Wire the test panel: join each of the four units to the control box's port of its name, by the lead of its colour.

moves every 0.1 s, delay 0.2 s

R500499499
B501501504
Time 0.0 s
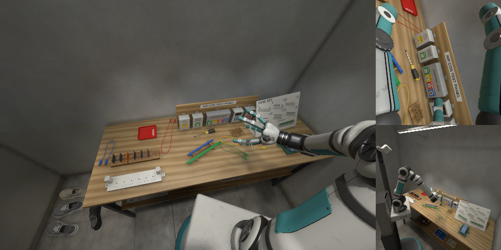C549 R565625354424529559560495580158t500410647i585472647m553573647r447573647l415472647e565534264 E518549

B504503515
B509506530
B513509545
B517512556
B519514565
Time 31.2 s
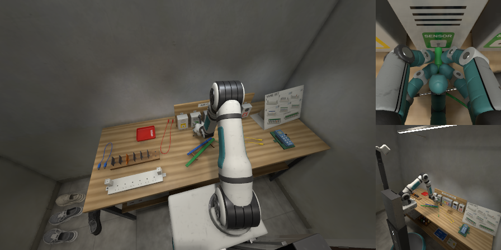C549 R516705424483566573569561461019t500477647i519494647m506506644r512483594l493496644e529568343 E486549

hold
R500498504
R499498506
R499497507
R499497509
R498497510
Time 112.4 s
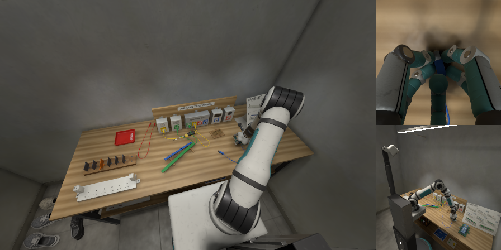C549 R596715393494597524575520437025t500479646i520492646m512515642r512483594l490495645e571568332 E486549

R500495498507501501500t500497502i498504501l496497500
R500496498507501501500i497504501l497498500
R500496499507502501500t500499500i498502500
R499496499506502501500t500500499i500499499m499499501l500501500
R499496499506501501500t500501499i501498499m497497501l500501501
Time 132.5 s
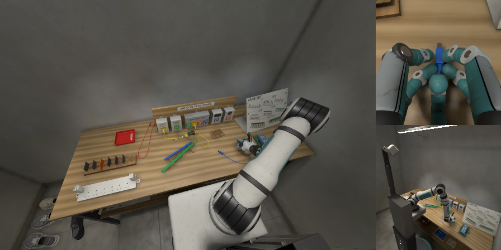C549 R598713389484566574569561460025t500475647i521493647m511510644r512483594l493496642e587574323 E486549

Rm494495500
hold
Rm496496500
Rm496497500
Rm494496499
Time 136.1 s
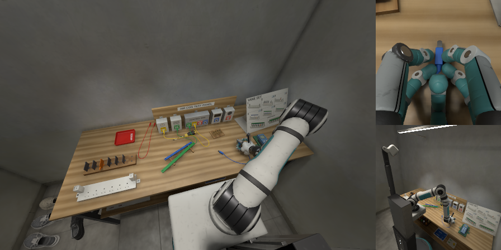C548 R597715389484566574569561460023t500475647i521493647m509510647r512483594l492495642e588576324 E486549

Rm497512502
Rm497513502
Rm491496497
Rm489490491
hold
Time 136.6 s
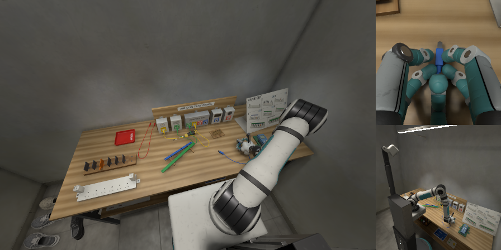C549 R597715389484565574569561461024t500475647i521493647m508511646r512483594l492495642e588576324 E486549

Rm493494494l502501499
Rl503503498
Rl504504497
Rm494496496
hold
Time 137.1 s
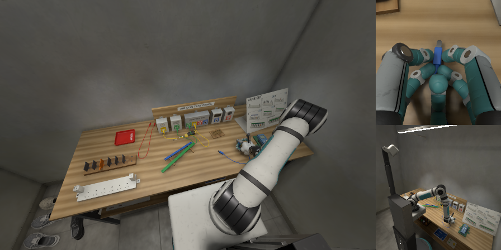C549 R597716389484566574569561460019t500475647i521493647m503506642r512483594l490493643e588576324 E486549

Rl505504497
hold
hold
Rm494488491
Rm494487490
Rm494488491
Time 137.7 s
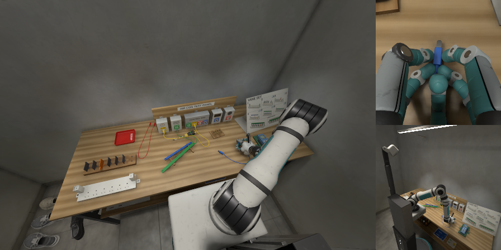C549 R597716389484566574569561460019t500475647i521493647m503506643r512483594l491494643e588576324 E486549

Rm494493493
Rm494496495l506506495
hold
Rm494497496l507505495
hold
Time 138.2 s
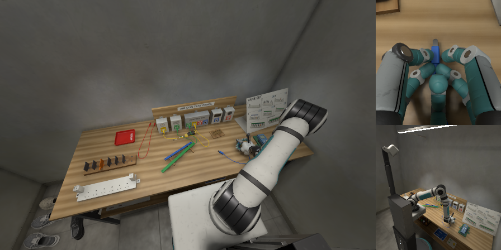C549 R597716389484566574569561460017t500475647i521493647m503502640r512483594l490493643e588576324 E486549

hold
Rt500502500i498501500m505507503l493498500
Rm505506501
Rl493498500
Rm506508504
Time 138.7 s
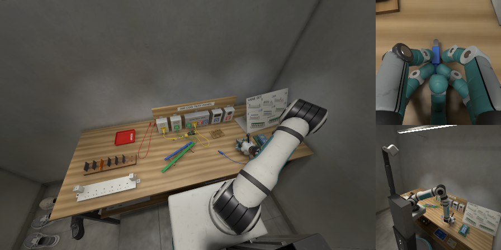C549 R597716389484566574569561460018t500476647i520493647m504504641r512483594l489492642e588576324 E486549

Rm503505504l500502502
Rm500502503l505505500
Rm498500502l506505500
Rm495498501l503503501
Rm494499500l500501502
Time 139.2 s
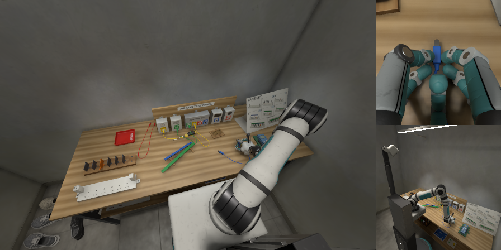C549 R597716389484566574569561460023t500477647i519493647m509510645r512483594l486494644e588576324 E486549

Rm495501501
Rm497505502l498499502
Rm500508503l497499503
Rm503511503l496499503
R498499500501500495500m503510502l496500503
R497497500502500490500m503509501l495500502
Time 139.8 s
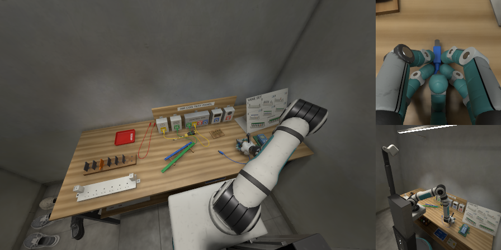C548 R597715389484566574569561460020t500477647i519493647m505508646r512483594l487495646e588576324 E486549

R497497500503499488500m505509502l495501502
R497498501503499487500
R498499501503500487500m500495500l501501498
R498501500503500489500l502501497
R499502500l502502497
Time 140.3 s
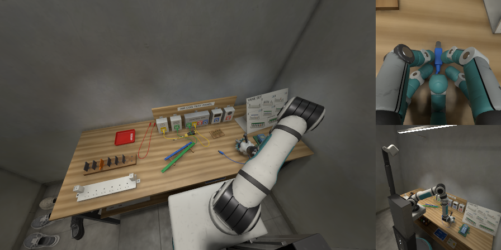C549 R596714389494565576578550463028t500477647i519493647m510519647r512483594l485494647e585574326 E486549

R499501500500500498500l500502498
R500499500500500499500l498502501
R500499499l495502503
Rl496503503
R500499499l496503503
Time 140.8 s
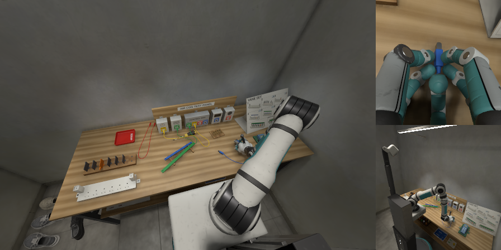C549 R596715390501563577583543464023t500477647i519493647m509512647r512483594l488495644e584575327 E486549

hold
R500501500l494503503
Rl493502504
Rl491502504
Rl489501504
Rl487501503
Rm498498500l489501503
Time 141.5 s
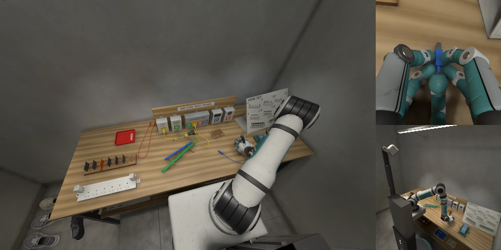C548 R596714390501563578583543465023t500477647i519493647m509512647r512483594l488495646e584575328 E486549

Rm491488492l496501502
Rl513505492
Rm492488491l513505491
Rm492489490
Rm490490490
Rm490492491l510506493
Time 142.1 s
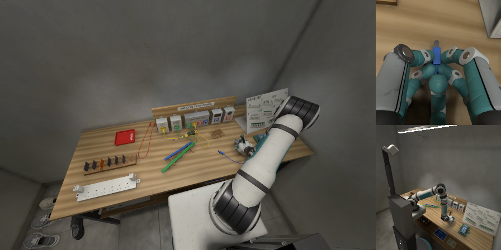C549 R596715390501563577583543464017t500477647i519493647m505504642r512483594l490495644e584575327 E486549

hold
hold
Rl511507493
Rm490493492
hold
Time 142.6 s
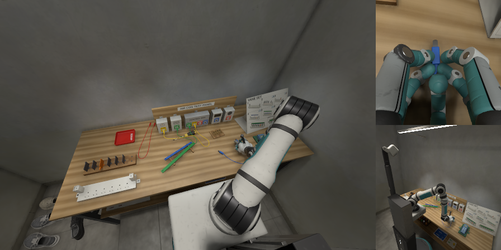C549 R596715390501563577583543464017t500477647i519493647m505503642r512483594l490494644e584575327 E486549

hold
R500498499
R499497499
R499497499
hold
hold
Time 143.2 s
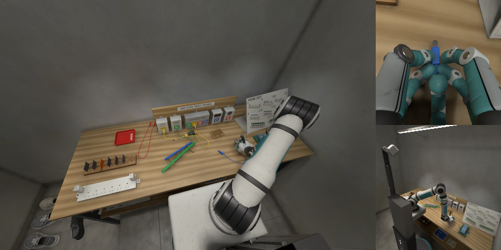C549 R596715390501563577583543464017t500477647i519493647m504503642r512483594l490494644e583575327 E486549

R500499499
Rm504506502l495499500
Rm504506500l493498500
hold
Rm506508503
Rm503504504l500501502
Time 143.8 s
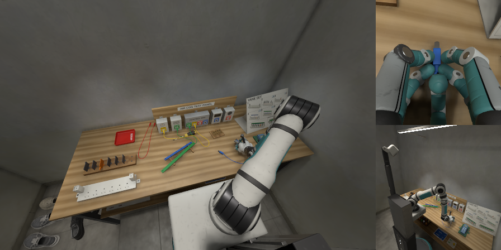C549 R596714390501563577583543464019t500477647i519493647m506506642r512483594l487494644e583575327 E486549

Rm501502503l504503501
Rl506504500
Rl506505500
Rl501501500
Rm499500501l498499501
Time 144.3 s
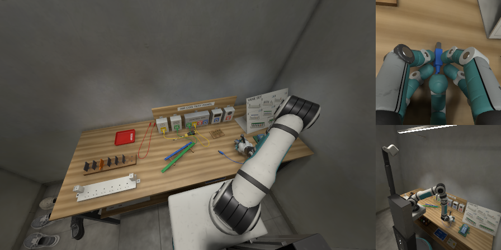C549 R596714390501563577583543464023t500477647i519493647m510511645r512483594l487495645e583575327 E486549

hold
Rm499500501
hold
Rm495494499l509503497
Rm491488491l514505491
Rm491488491l514505491
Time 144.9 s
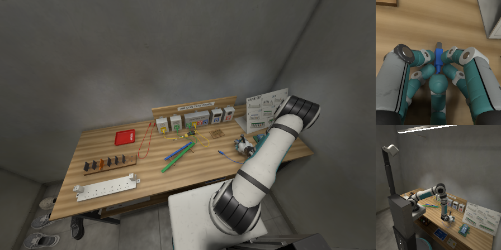C549 R596714390501563577583543464023t500477647i519493647m509511646r512483594l488496646e583575327 E486549

Rm490489491l513505491
Rm488491490l512507490
Rl512508490
hold
Rm488492491
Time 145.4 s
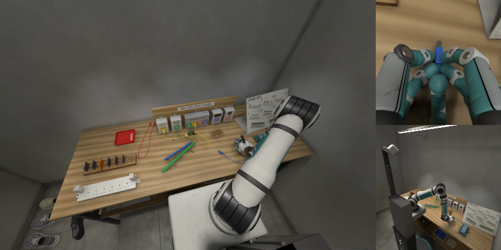C549 R596714390501563577583543464019t500477647i519493647m507506644r512483594l494496643e583575327 E486549

hold
hold
R499488499
R498478501500500502500
R494474505499501507500
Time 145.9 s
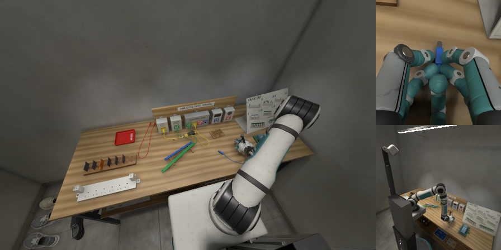C549 R596714390501563577583543464020t500477647i519493647m507506644r512483594l494496643e583575327 E486549

R490477508497501512500
R488482510496501514500
R487487510497501515500
R487490511497501515500
R488491511497502516500
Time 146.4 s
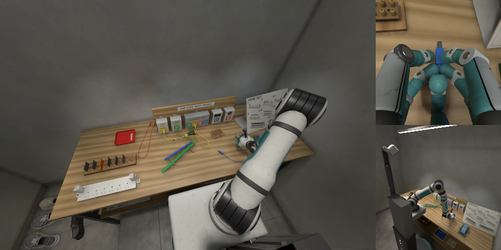C549 R593703393492565575575553461020t500477647i519493647m507506644r512483594l494496643e578565324 E486549

R487493511496502517500
R487494511496501517500
R487495511496501518500
R486495511496502519500
R485495513496502521500
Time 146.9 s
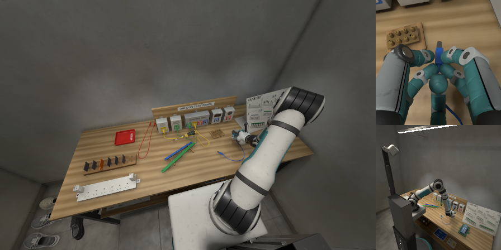C549 R585699399475565572555570456020t500477647i519493647m507506644r512483594l494496643e577565324 E486549

R484495514496502522500
R484496515495502524500
R483497516495502525500
R483498517495503525500
R482499519495503525500
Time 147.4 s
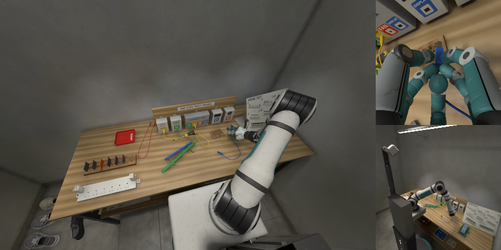C549 R577697407453556568523582448020t500477647i519493647m507506644r512483594l494496643e578571329 E486549

R482501521495502525500
R482505522495502524500
R485509521496502521500
R489511520497502516500
R493511516498502510500
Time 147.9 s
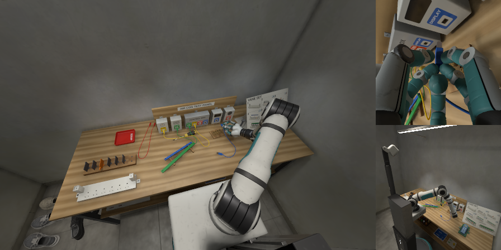C549 R567698418434536566482578440020t500477647i519493647m507506644r512483594l494496643e580586337 E486549

R496509511
R498504506
hold
hold
hold
